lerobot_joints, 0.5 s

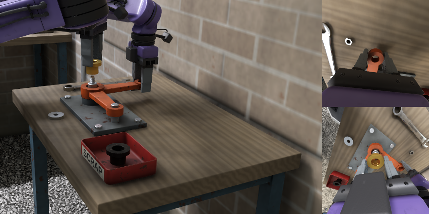R joints 108 24 85 98 -38 -109 -30, 456 -23 135, 0 0 -100, 65 76 0, 49. L joints 93 -1 85 47 -51 -108 -94, 607 -13 43, 0 1 -100, 7 -100 -1, 42. Torso joints 684. Base. Camera 103 -1148 450, 42 84 -35, 90 -43 5
{"right_j1.pos": 108.3, "right_j2.pos": 23.8, "right_j3.pos": 85.0, "right_j4.pos": 98.3, "right_j5.pos": -38.0, "right_j6.pos": -109.5, "right_j7.pos": -30.1, "right_grip.pos": 52, "left_j1.pos": 92.6, "left_j2.pos": -0.9, "left_j3.pos": 85.1, "left_j4.pos": 46.9, "left_j5.pos": -50.7, "left_j6.pos": -107.6, "left_j7.pos": -94.2, "left_grip.pos": 44, "t1.pos": 684.4, "forward.pos": 0.0, "left.pos": 0.0, "turn_left.pos": 0.0}

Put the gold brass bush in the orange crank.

{"right_j1.pos": 105.7, "right_j2.pos": 24.1, "right_j3.pos": 83.8, "right_j4.pos": 99.6, "right_j5.pos": -42.3, "right_j6.pos": -106.4, "right_j7.pos": -30.8, "right_grip.pos": 41, "left_j1.pos": 92.7, "left_j2.pos": -0.4, "left_j3.pos": 85.3, "left_j4.pos": 47.6, "left_j5.pos": -50.7, "left_j6.pos": -107.3, "left_j7.pos": -94.0, "left_grip.pos": 33, "t1.pos": 684.6, "forward.pos": 0.0, "left.pos": 0.0, "turn_left.pos": 0.0}
